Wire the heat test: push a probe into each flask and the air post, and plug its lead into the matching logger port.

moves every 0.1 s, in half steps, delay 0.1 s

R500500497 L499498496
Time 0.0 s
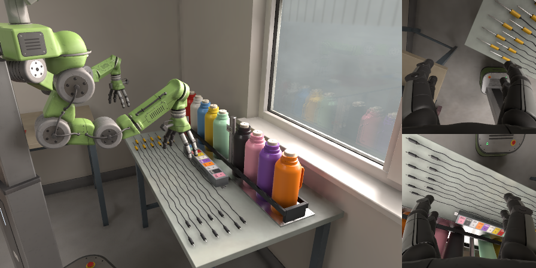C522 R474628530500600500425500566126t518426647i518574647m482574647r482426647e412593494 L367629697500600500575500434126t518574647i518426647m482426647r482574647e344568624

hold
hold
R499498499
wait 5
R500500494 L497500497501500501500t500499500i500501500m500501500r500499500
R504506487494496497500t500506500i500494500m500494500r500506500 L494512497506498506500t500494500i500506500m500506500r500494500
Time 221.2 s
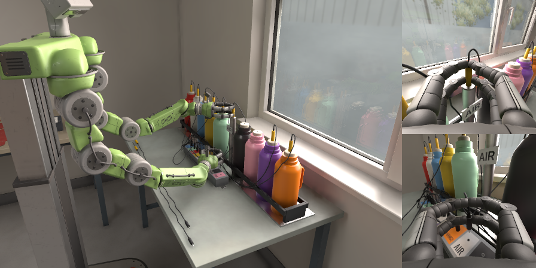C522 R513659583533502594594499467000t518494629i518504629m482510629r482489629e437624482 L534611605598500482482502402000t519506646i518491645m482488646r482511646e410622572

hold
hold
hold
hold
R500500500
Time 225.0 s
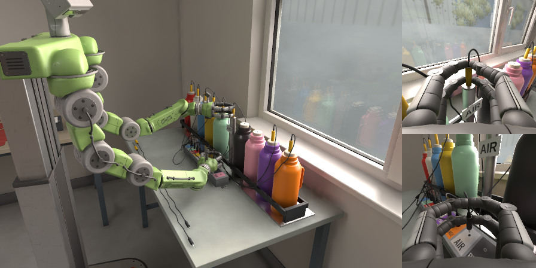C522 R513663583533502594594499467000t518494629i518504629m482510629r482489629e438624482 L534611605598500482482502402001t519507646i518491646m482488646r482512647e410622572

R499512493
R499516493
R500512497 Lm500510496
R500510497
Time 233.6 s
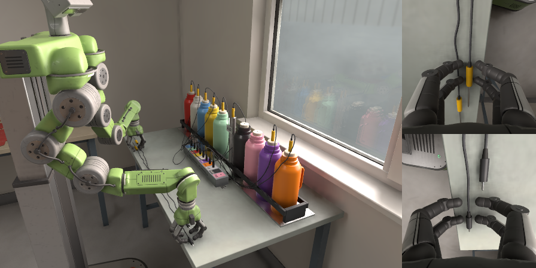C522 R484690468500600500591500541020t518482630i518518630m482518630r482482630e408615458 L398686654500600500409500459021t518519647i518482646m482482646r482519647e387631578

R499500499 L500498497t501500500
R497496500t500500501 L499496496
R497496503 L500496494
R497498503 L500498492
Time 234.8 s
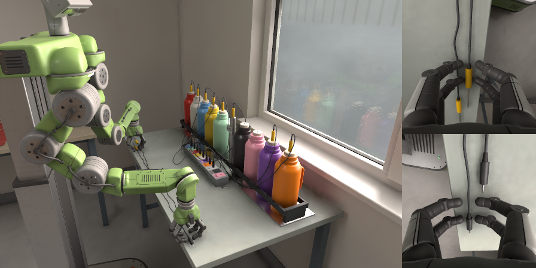C522 R483690468500600500591500541020t518482630i518518630m482518630r482482630e408615458 L398686653500600500409500458021t518518646i518482646m482482646r482518646e387631577

Re497518500 Le500504500
hold
R500500497t500500501r500500501 L499500499i500501501
R501498496 L499496501t501500501r500500501
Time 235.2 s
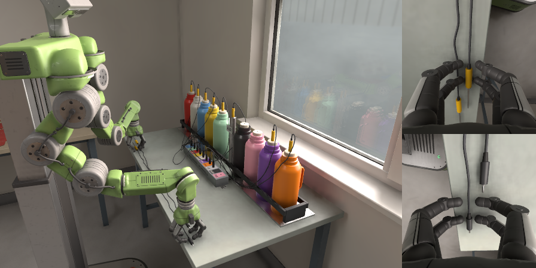C522 R483690468501600500591500541019t519483630i518518630m482518630r482482630e407617458 L398686653500600500409500458021t518518646i518482646m482482646r482518646e387632577

R501498496t500499501 L497496503
R500500494 L497498503t501500500
L497502500t500500499
R500504497 L499504499i500499499r500500499
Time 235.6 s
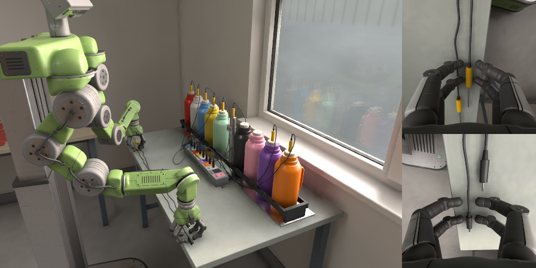C522 R484690468500600500591500541020t519482631i518518630m482518631r482482631e408617458 L398685653501600500409500458020t519518647i518482647m482482646r482518647e387632578

hold
hold
Rt499499501 Lr500501500
hold
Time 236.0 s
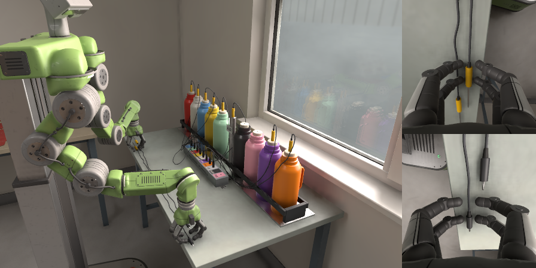C522 R484690467500600500591500541020t519482630i518518630m482518631r482483631e408617458 L398686654501600500409500458021t519518646i518482646m482482646r482518646e387632578

hold
Rt500504500i500495500m500495500r500505500 Lt500497499i500505499m500505499r500495499
Lt500494498i500510497m500510497r500491497
Rt500504500m500495500r500505500 Lt500494498r500491497
Rt500503500i500495500m500495500r500505500 Lt500495499i500507498m500507498r500493498
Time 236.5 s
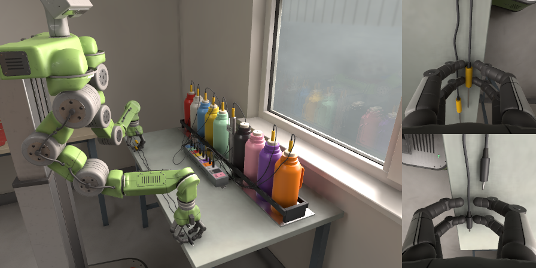C522 R484690467500600500591500541013t518486630i518514630m482514630r482486630e408617458 L398686653500600500409500458011t519515645i518488645m482487645r482514645e387632578

Rt500503500m500495500r500505500 Lm500506498
Rt500503500i500496500m500501500r500499500
Rt500503500i500495500m500501500r500499500
Rt500504501
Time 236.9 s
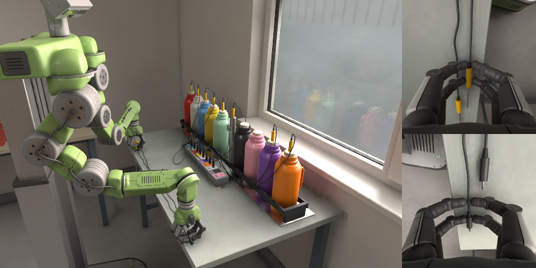C522 R484690467501600500591500541005t518489630i518510630m482513631r482488631e408617458 L398686653500600500409500458004t519511644i518491644m482488645r482513645e387632578

Ri500496500
Rt500504500i500495500
Rt500504500
Rt500504500i500495500
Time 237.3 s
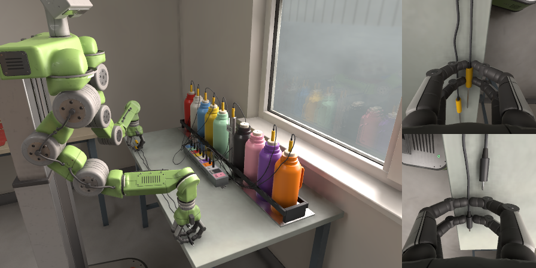C522 R484690467501600500591499541000t518492631i518507631m482513631r482487631e408617458 L398686653500600500409500458004t519511644i518491644m482488645r482513645e387632578

Rt500507495i500488493m500488494r500512494
Rt500515488i500477482m500476484r500524484
Rt500522480i500468469m500468473r500532473
Rt500521482i500469471m500470474
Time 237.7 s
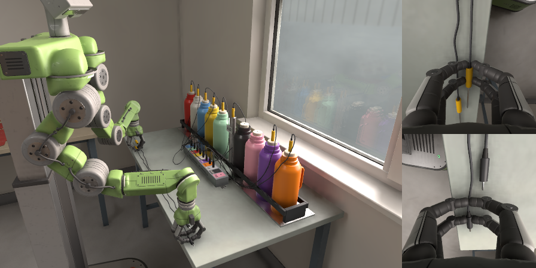C522 R484690467500600500591500541000t518494630i518506630m482510629r482489629e408617458 L398686653500600500409500458004t519511644i518491644m482488645r482513645e387632578

Rt501519484i500471473m500470475r500530475
Ri500472474
hold
hold
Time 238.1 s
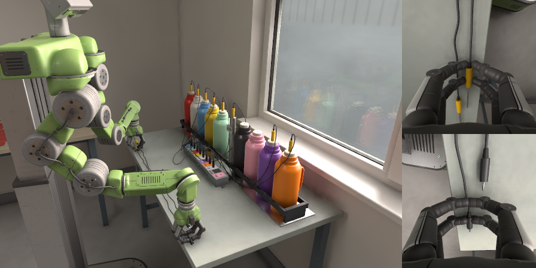C522 R484690467500600500591500541000t519495629i518504629m482510629r482490629e408617458 L398686653500600500409500458004t519511644i518491644m482488645r482513645e387632578

Rt499520484
hold
R499502499
Ri500470473
Rt500520483
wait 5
R499482499 L500480497
R500460503500502500500 L504458496
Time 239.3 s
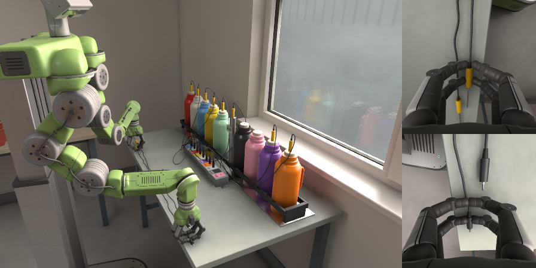C522 R484690467500600500591500541000t519495630i518505630m482510629r482490629e408617458 L398686653500600500409500458004t519511644i518491644m482488645r482513645e387632578

R512446521511506500500 L520438489494498494500
R523446541525510500500 L541432480487494490500
R533456552531512501500 L564442469482492484500
R536470557534514501500 L577458462478492480500
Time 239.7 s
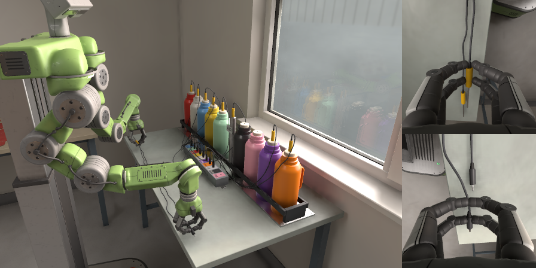C522 R486680473501600509593496537000t519495630i518505630m482510629r482490629e409614459 L403675651504600496410502457004t519511644i518491644m482488645r482513645e388628579

R536478560535514499500 L583466459475490480500
R537478561535514499500 L584466458474490478500
R537478559537514501500 L586466456475490477500
R536478557538514499500i500470472e517502500 L583466456475490477500e511456503
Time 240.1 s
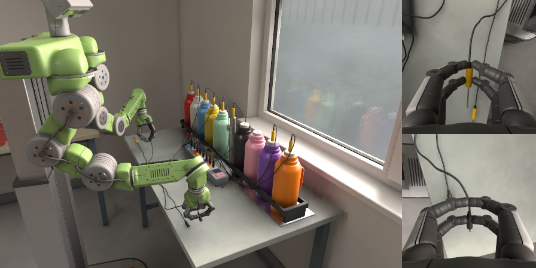C522 R494674487502595533596489526000t519495630i518505630m482510629r482490629e416613459 L421666643519596480414507450004t519511644i518491644m482488645r482513645e390620581

R536478554537514498500 L583468456475490477500
R539476549535514499500 L584468458475490477500
R540476542535514499500 L583466456475490477500
R540470536537514498500 L583460456476490478500
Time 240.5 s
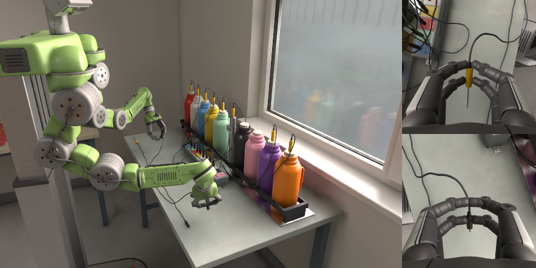C522 R503669499507583556598484512000t519495630i518505630m482510629r482490629e422613459 L440660633536587466419511442004t519511644i518491644m482488645r482513645e393613582

R540470530535514499500 L580458456476490478500
R543466525535514499500 L576454458476490478500
R544464519535516499500 L573448457476492478500
R545464515535516499500 L570442457476492478500
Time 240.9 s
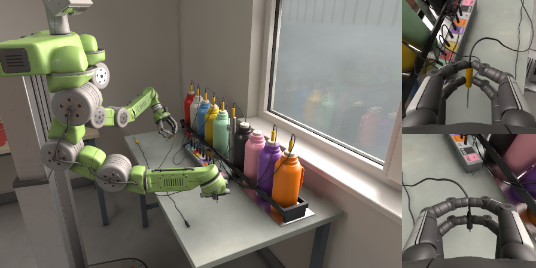C522 R512662507513565574599483497000t519495630i518505630m482510629r482490629e427614459 L458650625551574456425512435004t519511644i518492644m482488645r482513645e395610582

R548460509535514499500 L569438459476490478500
R549458502535514499500 L566436459479490478500
R548458498535514499500 L562432460481492480500
R548456495535514499500 L559430460479492481500e507504490
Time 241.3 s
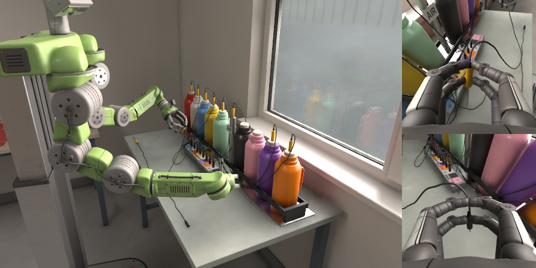C522 R523653510522544587597486482000t519495630i518505630m482510629r482490629e433614458 L473637616564557449432512428004t519511644i518492644m482488645r482513645e397608580

R550454494535516499500e516508496 L557428461479492481500e509510492
R551454495535516499500 L557428461479492481500
R551454495535514499500 L556426463479492481500
R548458495535514499500 L554430461479492481500
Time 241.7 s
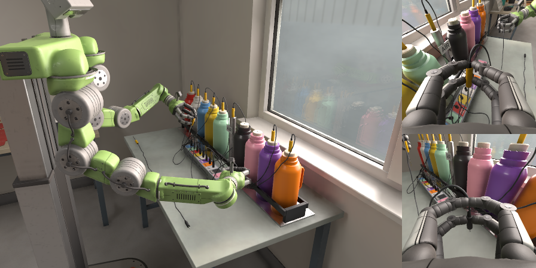C522 R535643510532521593595493469000t519495630i518505630m482510629r482490629e439615456 L487621608574540446437510423004t519511644i518492644m482488645r482513645e399609578

R537466495527512499500 L556430460481492480500
R524474496518508499500 L557430461481492480500
R511486497510504499500 L557432461481490483500
L560434461482490484500
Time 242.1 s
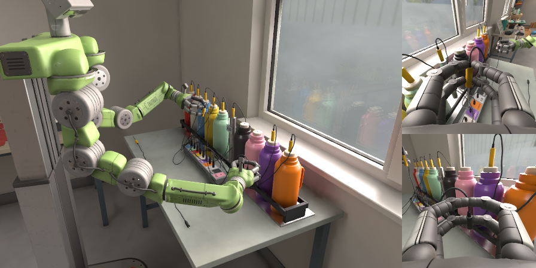C522 R544635509539502592592500461000t519495630i518505630m482510629r482490629e444616456 L500606599581522445443506418003t519511644i518492643m482488645r482513645e401609576

L563440462485488484500
L567450463486484486500
L570460463489482488500
L574470465492480491500
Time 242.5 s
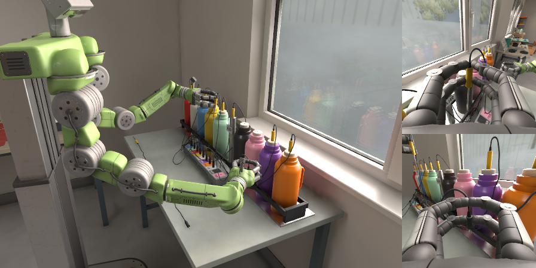C522 R544635509540500592592500460000t519495630i518505630m482510629r482490629e444616456 L514593592587507451451501413003t519511644i518492643m482488645r482513645e404609573

L576480466493476493500
L576490469496474496500
L575496472499474499500
L574498473499474501500
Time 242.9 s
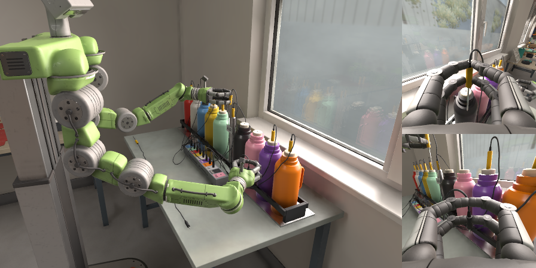C522 R544635509540500592592500460000t519495630i518505630m482510629r482490629e444616456 L531588585594500465465498406003t519511644i518492643m482488645r482513645e408609569

L563500476499476501500
L547500482500482500500
L524500491
L506500497500496500500
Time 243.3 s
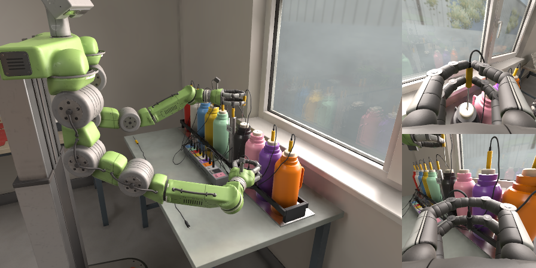C522 R544635509540500592592500460000t519495630i518505630m482510629r482490629e444616456 L546588580598500480480497402003t519511644i518492643m482488645r482513645e414607566

hold
hold
hold
R500498500
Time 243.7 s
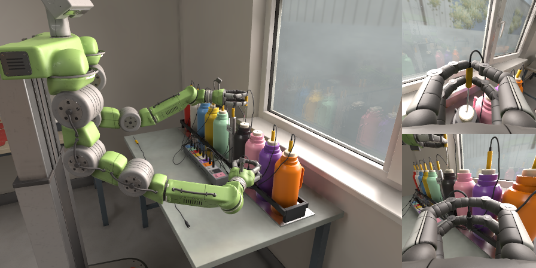C522 R544635509540500592592500460000t519495630i518505630m482510629r482490629e444616456 L547588580598500482482497402003t519511644i518492643m482488645r482513645e415607566

hold
hold
L496498501
hold
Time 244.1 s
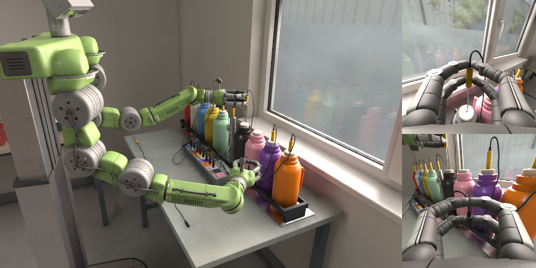C522 R544635509540500592592500460000t519495630i518505630m482510629r482490629e444616456 L547588580598500482482497402003t519511644i518492643m482488645r482513645e415607566

hold
R497498500
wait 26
L497498500501500496500
L494500500500500492500
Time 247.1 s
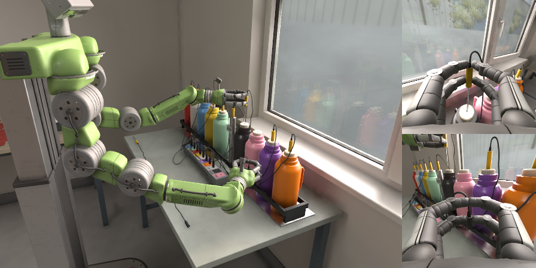C522 R544635509540500592592500460000t519495630i518505630m482510629r482490629e444616456 L547588580598500482482497402003t519511644i518492643m482488645r482513645e414607566

L493498501499500490500
L493498501499500490500
hold
L497500500
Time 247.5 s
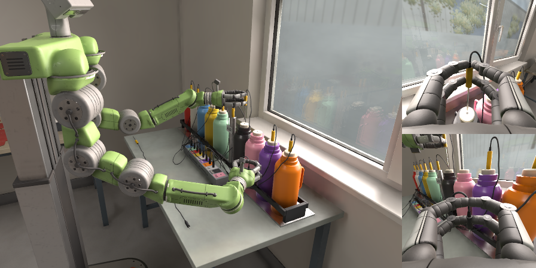C522 R544635509540500592592500460000t519495630i518505630m482510629r482490629e444616456 L546588580598493482482498402003t519511644i518492643m482488645r482513645e414610566

hold
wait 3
L497496500
hold
hold
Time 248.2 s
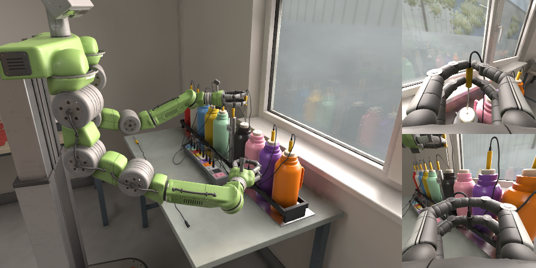C522 R544635509540500592592500460000t519495630i518505630m482510629r482490629e444616456 L546588580598493482482498402003t519511644i518492643m482488645r482513645e414610566

hold
L499498499
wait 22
L497506500
L497514500499500499500
L497516500
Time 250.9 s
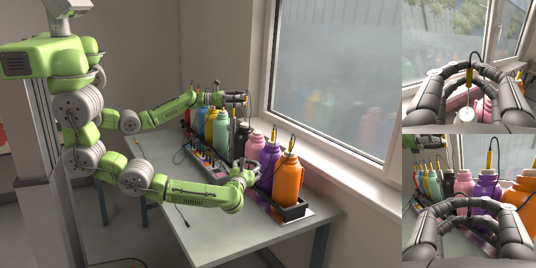C522 R544635509540500592592500460000t519495630i518505630m482510629r482490629e444616456 L546589580598493482482498402003t519511644i518492643m482488645r482513645e414610565

L497514500
L497512500
L497510500
L497504500
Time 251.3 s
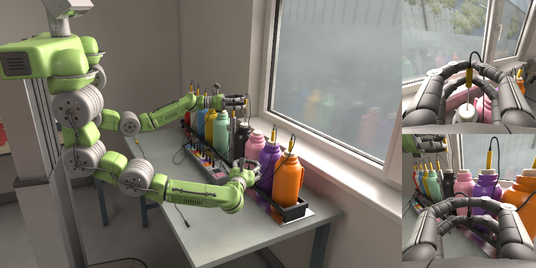C522 R544635509540500592592500460000t519495630i518505630m482510629r482490629e444616456 L546592580598492482482498402003t519511644i518492643m482488645r482513645e413612565

hold
hold
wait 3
L497514500
L499532499t500495498i500506497m500512495r500488495
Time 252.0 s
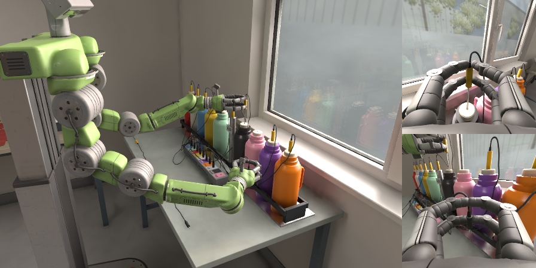C522 R544635509540500592592500460000t519495630i518505630m482510629r482490629e444616456 L546593580598492482482498402003t519511644i518492643m482488645r482513645e413613565

L500542500t500490495i500514493m500519491r500480491
L500544500m500520490
L497548500t500491496i500513494m500521490r500478490
L499560499
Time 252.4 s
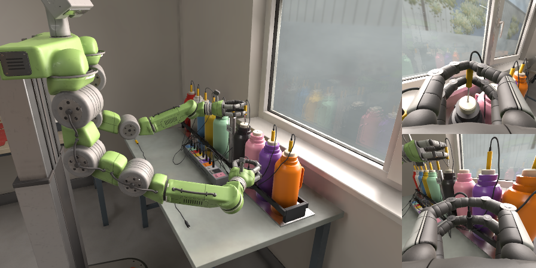C522 R544635509540500592592500460000t519495630i518505630m482510629r482490629e444616456 L546601580598492482482498402000t519506642i518495642m482489644r482513645e413616565

L501560499
L504574499i500514493
L504564499
L503554497
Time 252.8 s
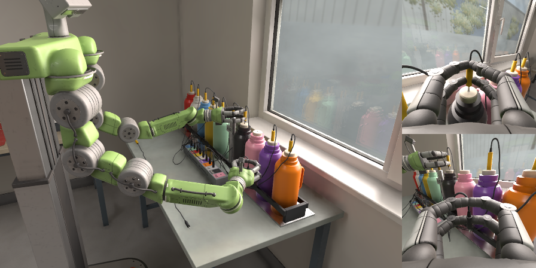C522 R544634509540500592592500460000t519495630i518505630m482510629r482490629e445616456 L546608581598490482482498402000t519506642i518495643m482489644r482513645e413620565

L503540497
L503530497
hold
hold
R495504518 L503514497
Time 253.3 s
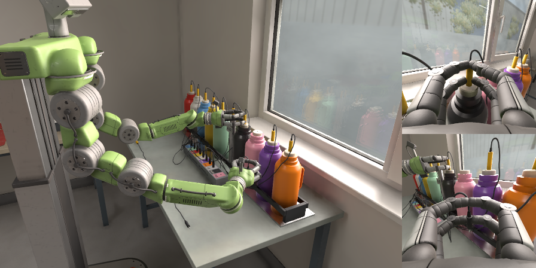C522 R544634509540500592592500460000t519495630i518505630m482510629r482490629e445616456 L545611581598490482482498402000t519506642i518495643m482489644r482513645e412621565

R488506539 L501506499
R480510563500498500500 L500502497
R473512579 L500500497
R469512586499496501500 L500500497
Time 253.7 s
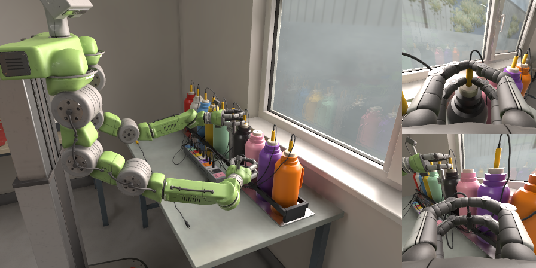C522 R542636517539500592592500461000t519495630i518505630m482510629r482490629e442617459 L546611581598492482482498402000t519506642i518495643m482489644r482512645e412621565

R467514587
R467514587500498500500 L500500497
R467514587500498500500
R467512587500496500500
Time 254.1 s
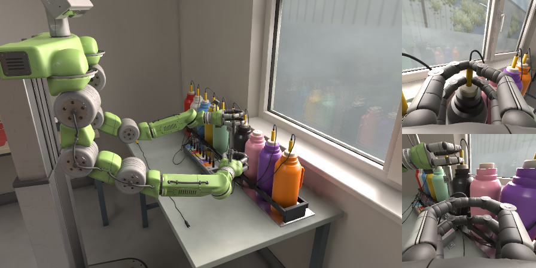C522 R535639536537501593593501463000t519495630i518505630m482510629r482490629e438619464 L545611581598492482482498402000t519506642i518495643m482489644r482512645e412621565

R467514587
R467514587499498501500e502498528
R469514586499496501500e504496530
R467518581e505500531
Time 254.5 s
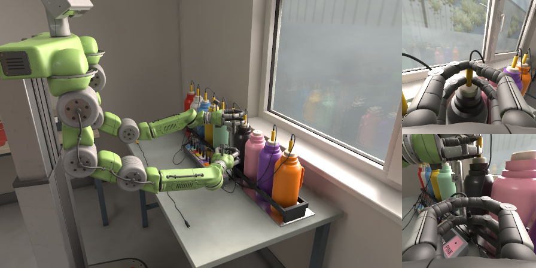C522 R528642555535502593593501465000t519495630i518505630m482510629r482490629e436620470 L545611581598492482482498402000t519506642i518495643m482489644r482512645e412620565

R466526574
R468538553500498500500
R470554532
R476556515
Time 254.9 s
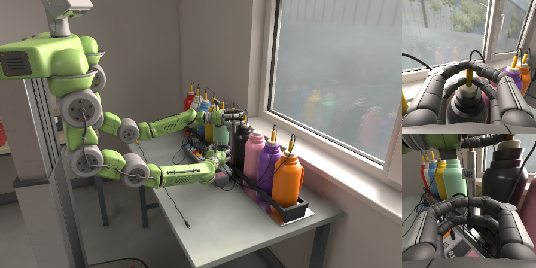C522 R521648571534502594594501466000t519495630i518505630m482510629r482490629e437621476 L545611581598492482482498402000t519506642i518495643m482489644r482512645e412621565

R483552505
R489544500
R492536500
R496520499
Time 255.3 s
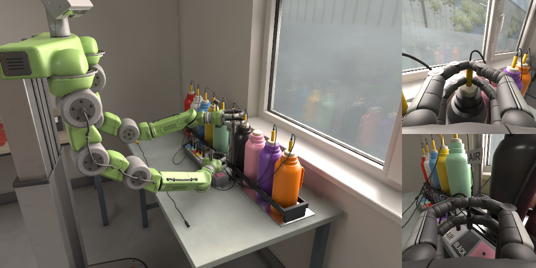C522 R517660574533502594594501467000t519495630i518505630m482510629r482490629e437625477 L545611581598492482482498402000t519506642i518495643m482489644r482512645e412621565

hold
hold
hold
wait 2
R499498499
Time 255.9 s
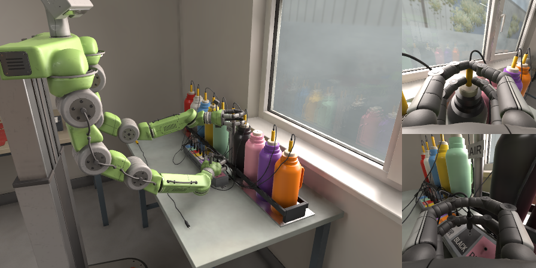C522 R517662574533502594594501467000t519495630i518505630m482510629r482490629e438625478 L545611581598492482482498402000t519506642i518495643m482489644r482512645e412621565

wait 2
Lt500496498i500510495m500517493r500482492
Lt500498500i500507497m500514495r500485494
Lt500499500i500505498m500512496r500487495
Lt500499500i500504498m500511496r500488495
Lt499500500i500503499m500510496r500489496
Li500502499m500509496r500490496
Lm500508497
R500506497 Lt500500501i500501500r500491497
R499514496
R497516494 Lm500508497
R499514496 Lt500501500
